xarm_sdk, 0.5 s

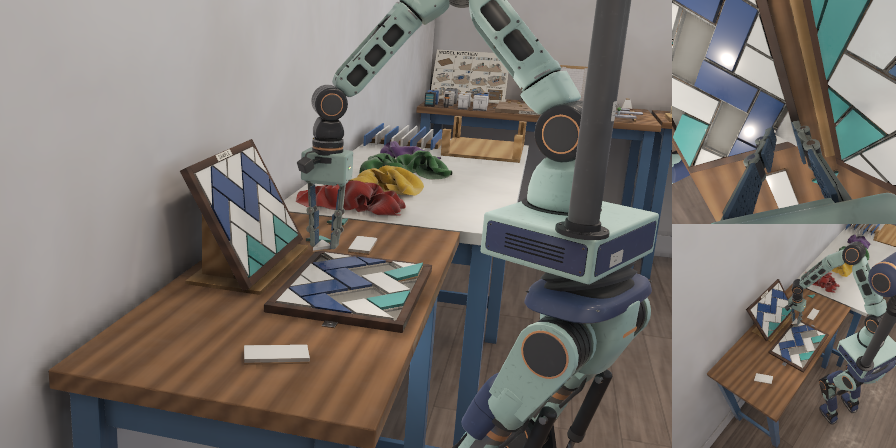R 430 239 65, -1 0 -100, 89 46 -1, 30. Base. Camera -638 1360 554, 65 -70 -29, -72 -69 4
arm.set_servo_cartesian([430.1, 239.1, 64.6, -179.6, -0.3, 117.1])
arm.set_gripper_position(187)
base.move(0.0, 0.0, 0.0)

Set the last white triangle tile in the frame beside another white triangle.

arm.set_servo_cartesian([428.5, 241.3, 54.9, -180.1, -0.5, 118.2])
arm.set_gripper_position(153)
base.move(-0.1, 0.2, 0.0)
